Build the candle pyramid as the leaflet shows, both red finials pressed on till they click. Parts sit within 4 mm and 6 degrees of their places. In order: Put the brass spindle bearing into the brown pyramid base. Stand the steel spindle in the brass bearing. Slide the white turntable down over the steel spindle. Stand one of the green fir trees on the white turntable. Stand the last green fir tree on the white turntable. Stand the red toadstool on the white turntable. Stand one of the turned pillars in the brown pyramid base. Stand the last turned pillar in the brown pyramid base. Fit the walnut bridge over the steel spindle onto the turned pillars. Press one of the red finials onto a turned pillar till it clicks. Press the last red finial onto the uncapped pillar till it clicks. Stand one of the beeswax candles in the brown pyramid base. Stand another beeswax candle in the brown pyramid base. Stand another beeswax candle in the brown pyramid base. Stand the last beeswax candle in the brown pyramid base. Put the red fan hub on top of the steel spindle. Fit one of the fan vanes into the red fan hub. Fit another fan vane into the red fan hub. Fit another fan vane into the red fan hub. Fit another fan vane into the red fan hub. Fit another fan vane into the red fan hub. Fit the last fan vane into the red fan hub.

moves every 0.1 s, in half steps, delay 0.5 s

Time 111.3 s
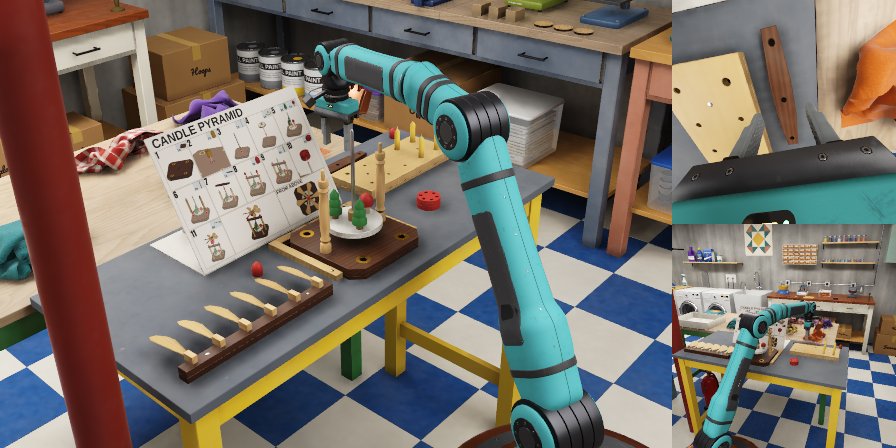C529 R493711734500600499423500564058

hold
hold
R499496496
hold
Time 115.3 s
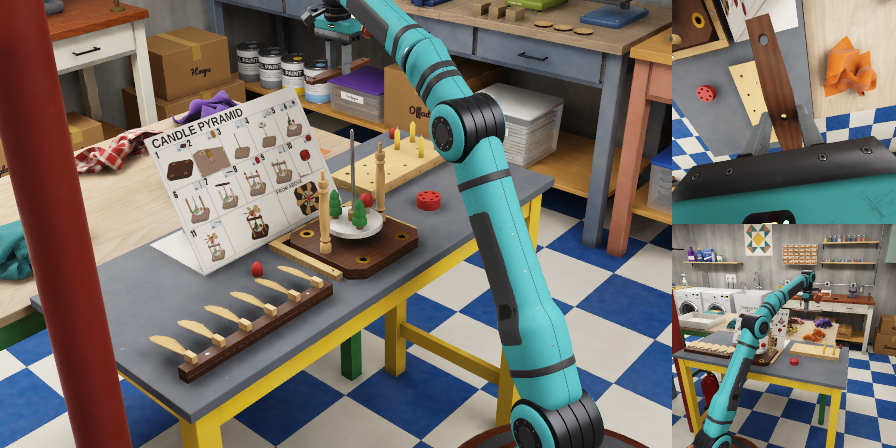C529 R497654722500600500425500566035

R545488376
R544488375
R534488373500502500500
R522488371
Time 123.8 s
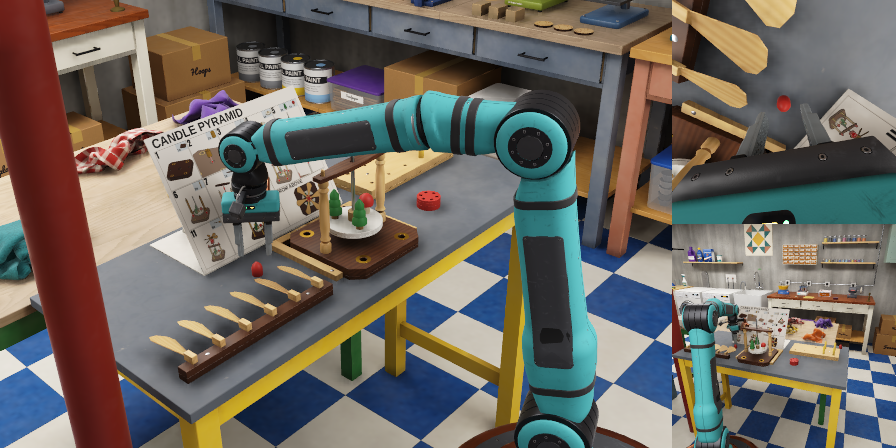C529 R452712606500600500400500495045

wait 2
R502514502
R504530502
R504542502
R504540500
R502534498
R502524498
R502516500
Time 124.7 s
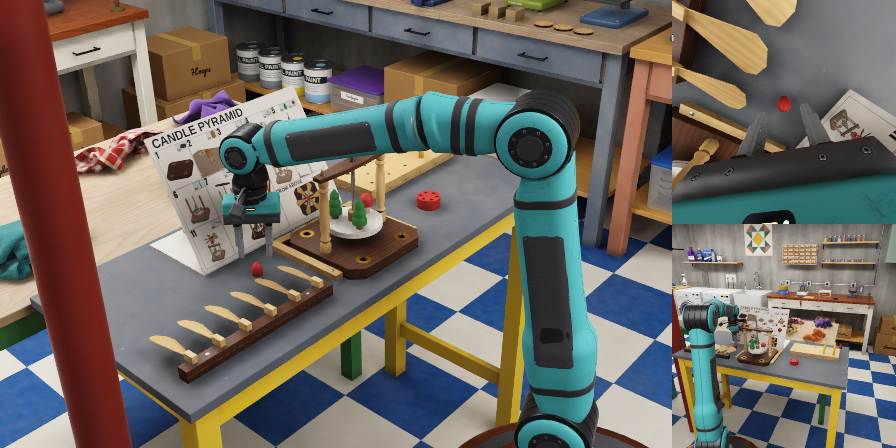C529 R452714606500600500400500495045

R502510500
hold
hold
hold
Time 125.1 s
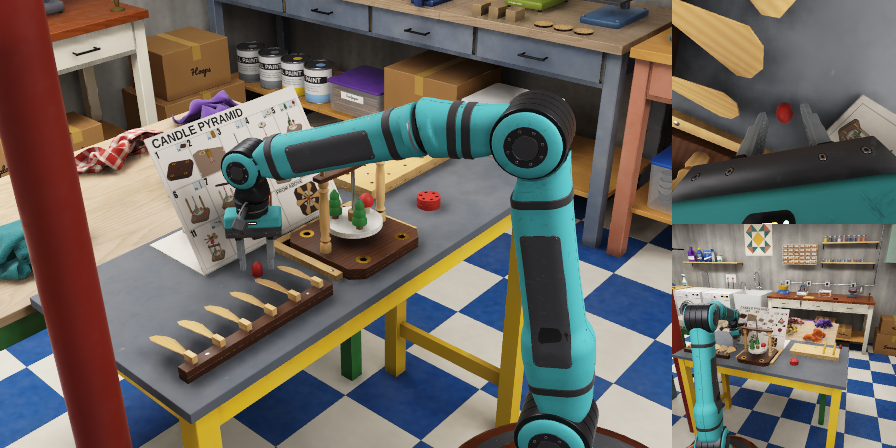C529 R452722606500600500400500495045

R504496500500500500460
R502498500500500500460
R502498500500500500460
R502498500500500500479
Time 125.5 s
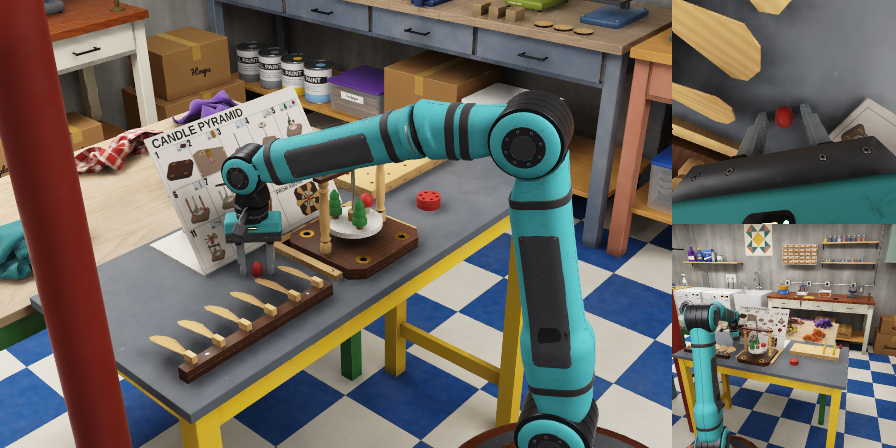C529 R452723606500600500400500495045

hold
hold
R502486500
R502464500
R502442500
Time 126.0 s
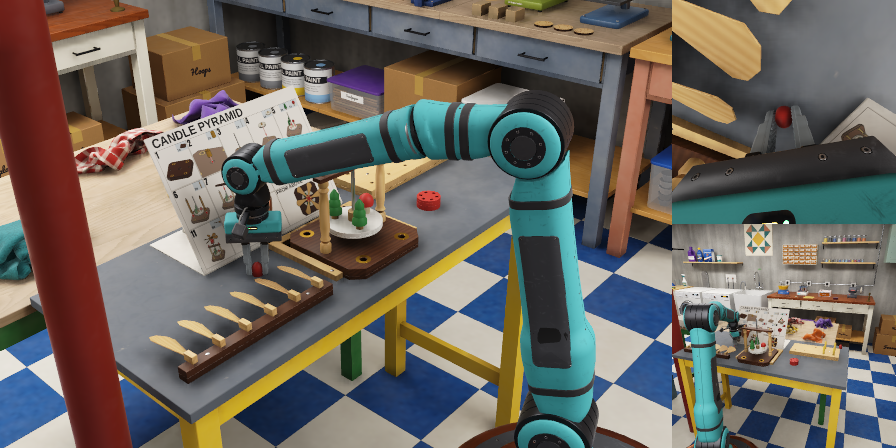C529 R453723606500600500400500495021

R502426500
R502428500
R504440500
R506440500
R512424503
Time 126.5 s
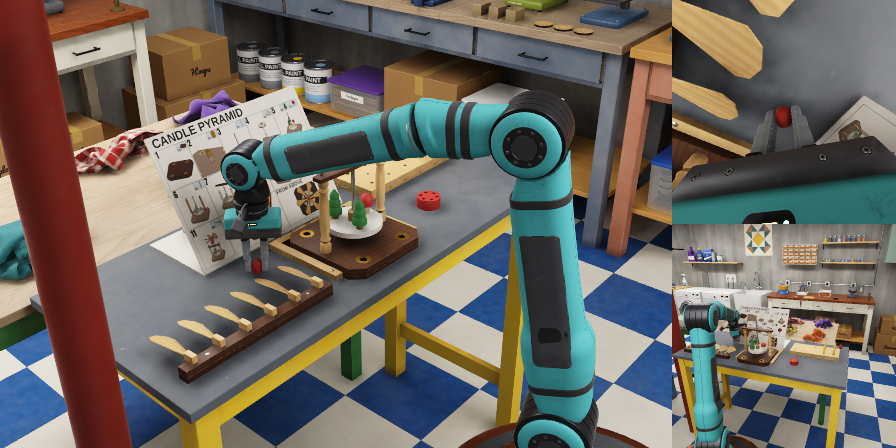C529 R453718606500600500400500495021

R524402507
R539390512
R557390519
R569396523
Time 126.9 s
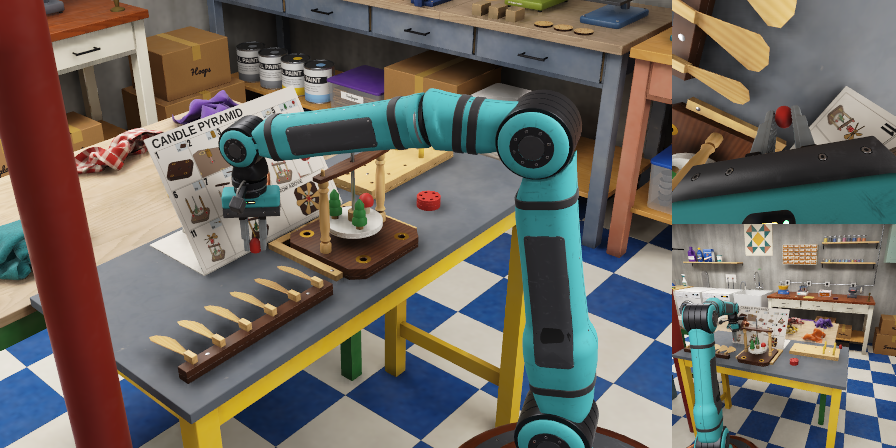C529 R453706606500600500400500495021

R579402526
R583406526
R585406528
R585408528
